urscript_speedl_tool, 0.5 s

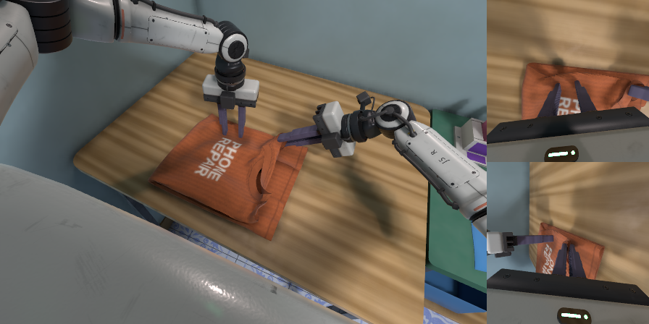R 112 474 414, -71 61 34, 55 79 -26, 7. L -30 490 463, 0 100 0, 98 0 -19, 36. Base. Head 24 54. Camera 1314, 0 81 58, 100 0 0

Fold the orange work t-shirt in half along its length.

speedl(in_tool([0.001, -0.006, 0.001, 0.00, 0.00, 0.00]), a=5) # right
rq_move(205) # right
speedl(in_tool([0.000, 0.000, 0.000, 0.00, 0.00, 0.00]), a=5) # left
rq_move(182) # left
set_base([0.000, 0.000, 0.000])
set_head([0.00, 0.00])
